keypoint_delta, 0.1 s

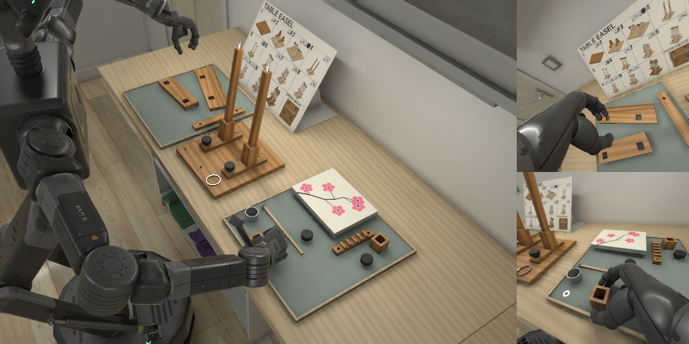R -3 985 746, -36 76 54, 83 0 56, 48, tips 15 15 124, 24 78 125, 6 78 125, -10 40 67, -22 39 60. L -238 796 1389, 0 100 0, -69 0 -73, 32, tips 15 -23 124, 24 -70 125, 6 -70 125, -10 -40 66, -21 -39 59. Base. Camera 1887, 0 70 71, 100 0 0

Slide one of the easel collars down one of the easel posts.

R500500500503500503496500497t500501500i500499500m500499500r500500500l500500500 L500500500496500497503500503t500500500i500500500m500500500r500500500l500499500 B500500500
